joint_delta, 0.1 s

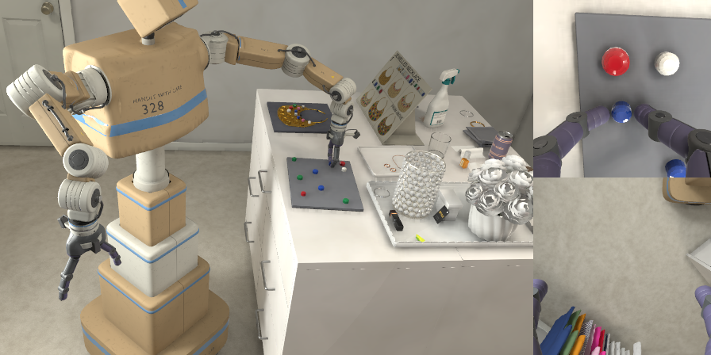R joints -47 138 11 79 -49 38 30, 405 -525 176, 0 0 -100, 0 100 0, 126, tips 0 -74 146, 0 74 147. L joints 85 48 -110 47 -69 14 -134, 424 535 28, 0 0 -100, 70 -71 0, 21, tips 0 19 146, 0 -19 146. Torso joints 622. Base. Camera 1188 -994 1071, -47 68 -56, 78 62 9

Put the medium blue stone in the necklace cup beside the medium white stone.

L499500500499501500500493t500496500i500504500 B500500500
